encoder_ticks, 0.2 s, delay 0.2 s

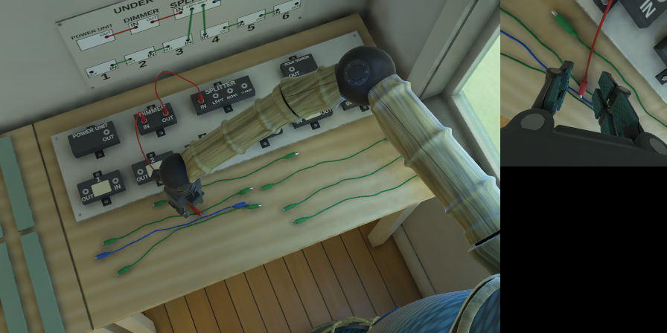R joints 93 2 54 83 99 55 62, 709 175 53, 0 0 -100, 27 -96 0, 42. Torso joints 778. Camera 224 287 1571, 30 -19 -94, -53 -85 0
3108,2065,2667,2995,3171,2679,2758,42,778

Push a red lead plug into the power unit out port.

3078,2061,2676,2949,3208,2710,2681,20,778
